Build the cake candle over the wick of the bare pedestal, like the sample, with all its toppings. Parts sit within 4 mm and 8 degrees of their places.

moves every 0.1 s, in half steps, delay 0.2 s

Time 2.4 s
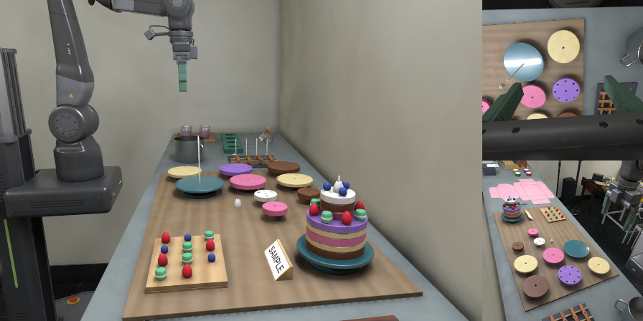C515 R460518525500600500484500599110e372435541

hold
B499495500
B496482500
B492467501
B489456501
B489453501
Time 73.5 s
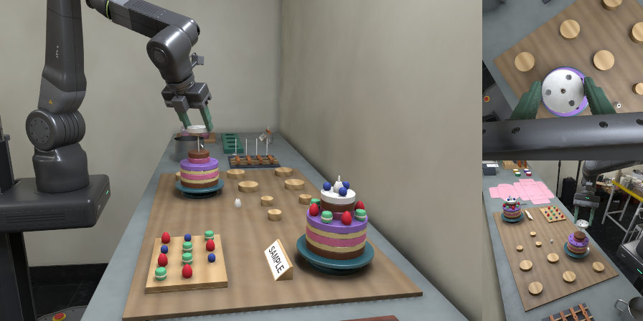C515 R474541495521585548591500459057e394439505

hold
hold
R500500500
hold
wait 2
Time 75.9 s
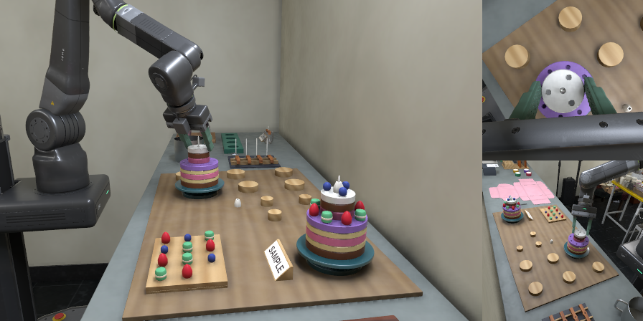C515 R474555494521585548591500459071e402442502

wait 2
R495474493
R495448483
R502432468
R518434453500498500500
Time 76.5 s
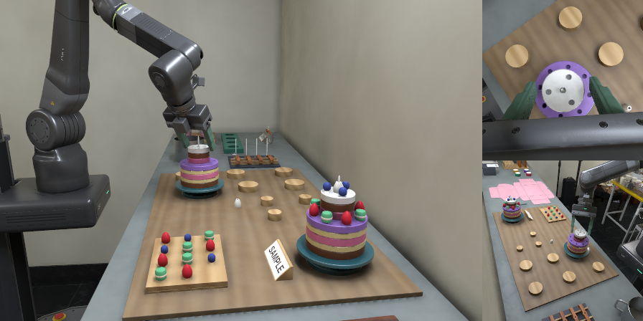C515 R474549493521585548591500459071e399441503

R544470446
R564516444500496500500
R571548449
R568562458500498500500
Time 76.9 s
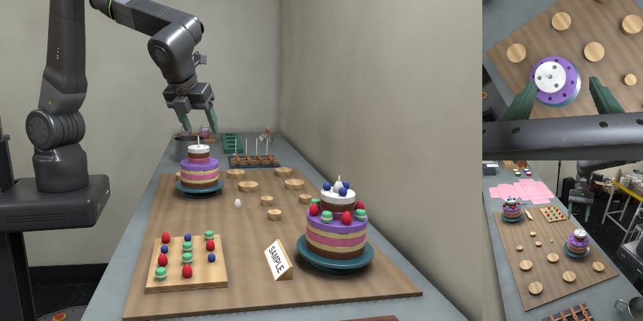C515 R481541483521585548592500460071e405443498

R560572465500498498500
R551580469500498498500
R539586477
R527586485
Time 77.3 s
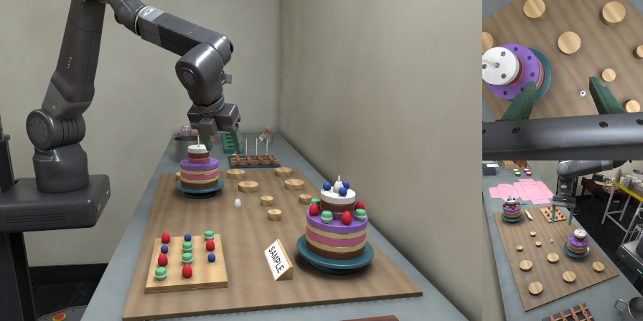C515 R495556473520585549593500463071e423454488

R514572491
R505550497
R500524500
R498506502
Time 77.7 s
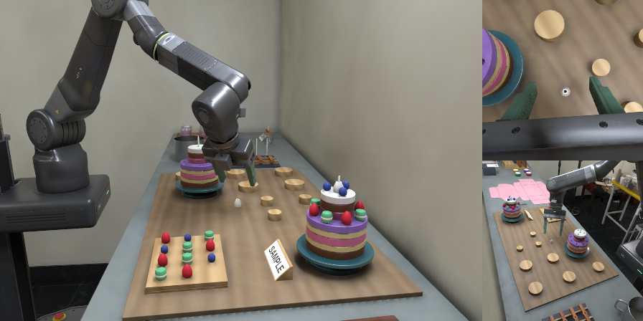C515 R501574470519585550593500463071e433463483

hold
R498498502
R498502502500498500460
R498518502500498500460
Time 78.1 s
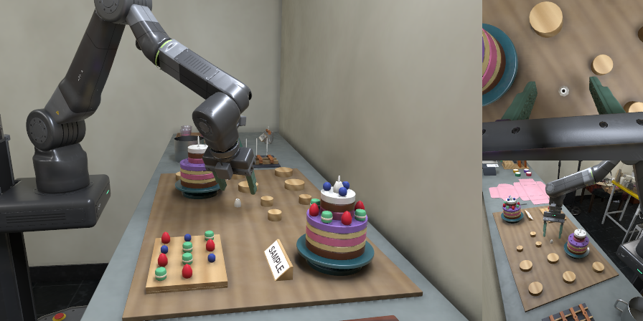C515 R501576470520585549593500463071e433463483

R498534502500500500460
R498536502500500500468
R498528502
R498516502
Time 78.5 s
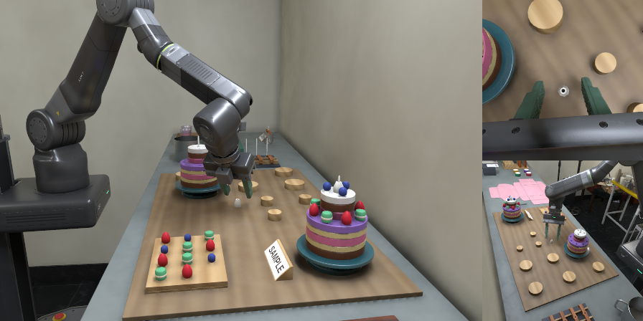C515 R501582470519585550593500464031e436466481

hold
hold
hold
hold
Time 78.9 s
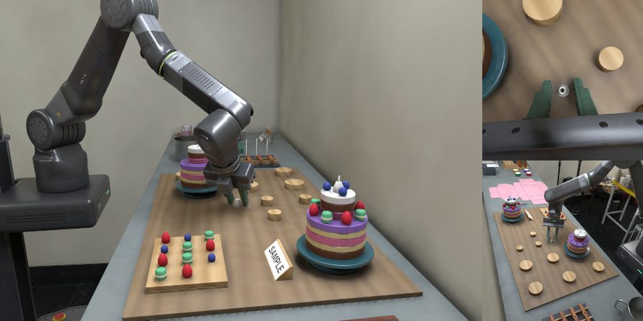C515 R501584470519585550593500464029e437468481

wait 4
R496496501
hold
R498498502
hold
R498500502500500500483
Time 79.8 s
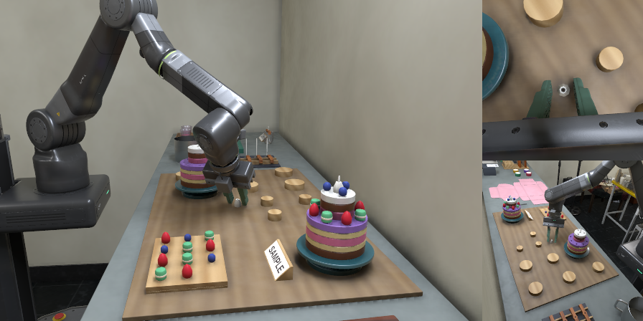C515 R501584470519585550593500464029e437467481

R498498502
hold
hold
hold
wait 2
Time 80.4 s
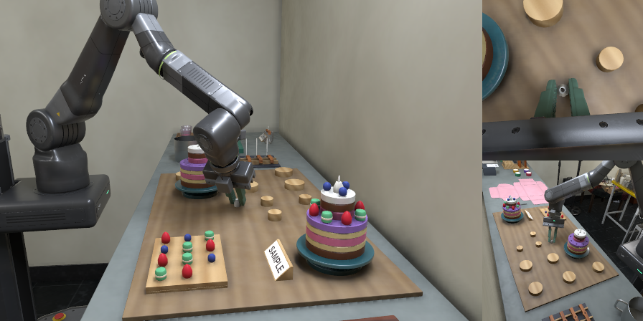C515 R501584470519585550593500464016e437467481

R498498502500500500495
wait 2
R498474502
R497446504
R492422509
R485410511
R476406520
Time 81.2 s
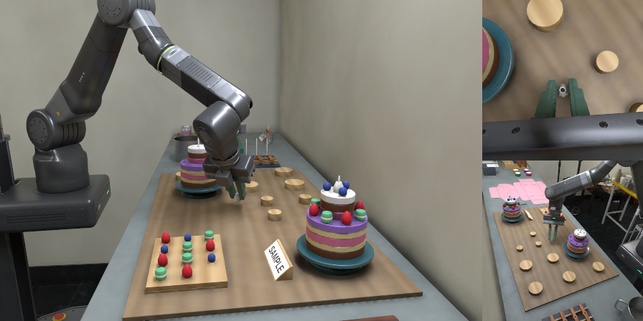C515 R500576470519585550593500464016e432462484

R467410530500500500500
R459416541
R452424545
R445434550
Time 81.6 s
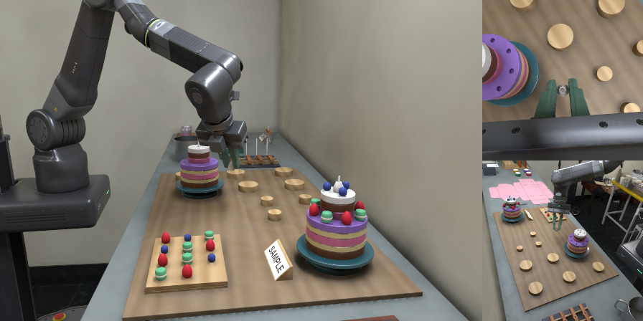C515 R495556475520585549593500463016e419451491

R440440555
R437448559
R440460557
R453488542
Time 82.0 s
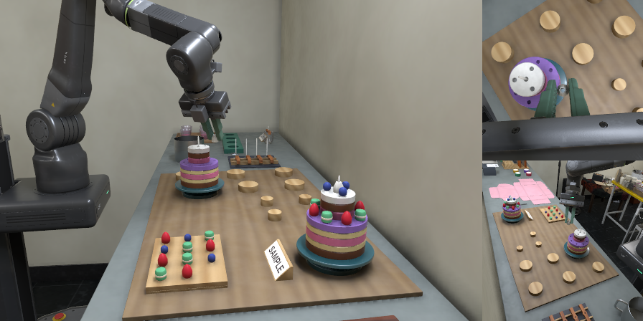C515 R483542486520585549593500463016e402442501

R470510527
R487512512
R497504504
hold
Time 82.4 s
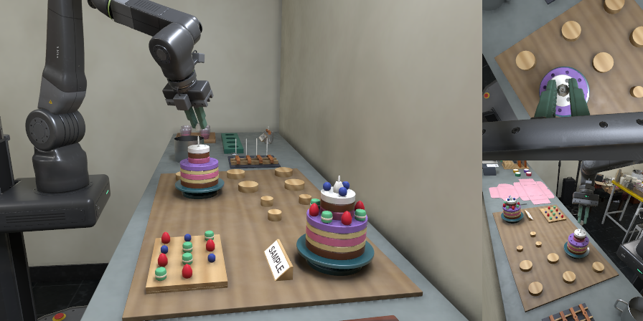C515 R474540494519585549593500464016e395439505

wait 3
R500500500
hold
hold
R498500502
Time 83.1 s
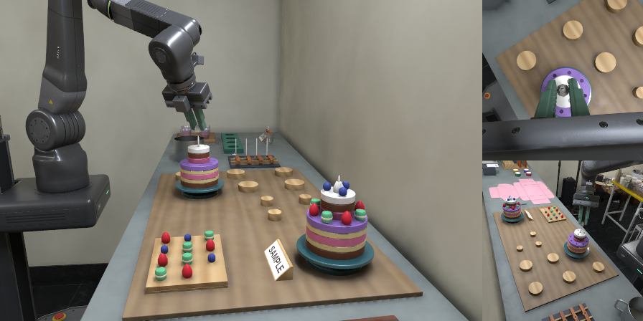C515 R474541494519585549593500464016e395439505

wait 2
R498512502
R498524500
R498528500
R500528502
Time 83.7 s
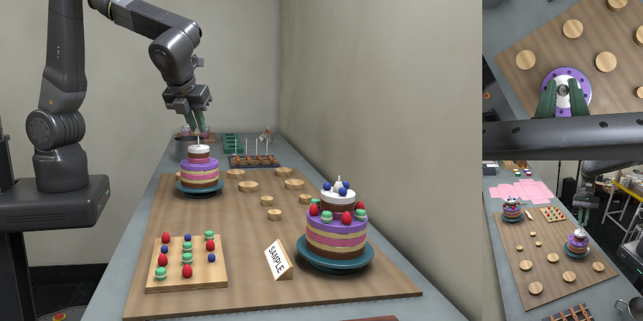C515 R474545494519585550593500464016e397440504

R500530502
R498528502
R498516500
hold
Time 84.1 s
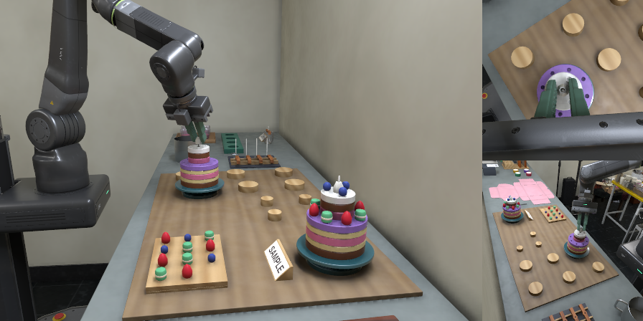C515 R474551494519585550593500464016e401441503

hold
R498498502
hold
hold
R498500502500500500510
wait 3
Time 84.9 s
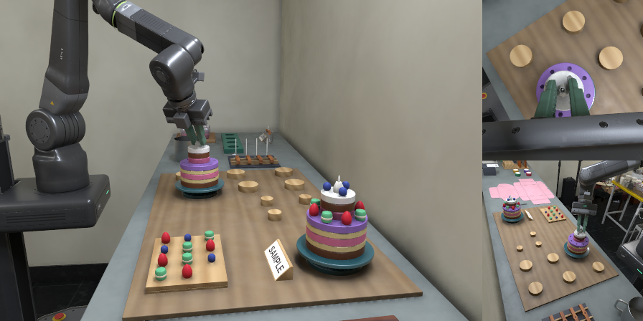C515 R474551494519585550593500464016e401441502

hold
R500498500
hold
hold
hold
